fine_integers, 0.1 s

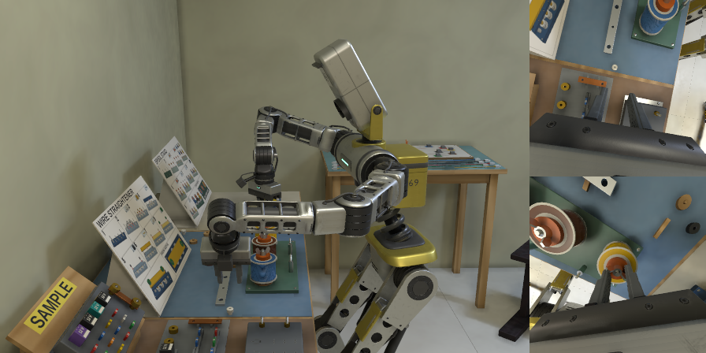R 354 -91 118, 0 0 -100, 57 -82 0, 26. L 501 380 147, -7 -41 -91, -99 17 0, 35. Base. Camera 555 1540 733, -12 -95 -28, -99 13 -2
35361,-9128,11769,-29970,-9327,21,2551,50090,37985,14737,17942,-21268,3935,3504,0,0,0

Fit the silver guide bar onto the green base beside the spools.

35355,-9129,11761,-29972,-9320,24,3450,50091,37984,14738,17942,-21268,3935,3504,8,-7,-2
